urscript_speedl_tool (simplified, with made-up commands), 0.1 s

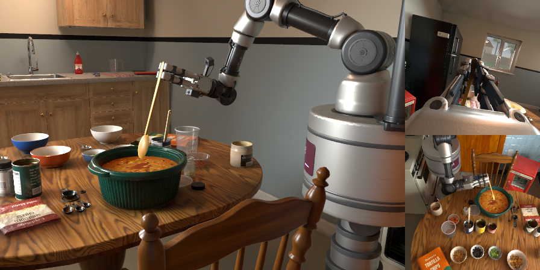R -111 92 1179, -74 -31 -59, -63 0 78, 15. Camera 483, 0 24 97, 100 -2 0

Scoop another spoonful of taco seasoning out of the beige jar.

speedl(in_tool([0.093, 0.005, 0.102, 0.00, -0.65, -0.02]), a=5)
rq_move(255)
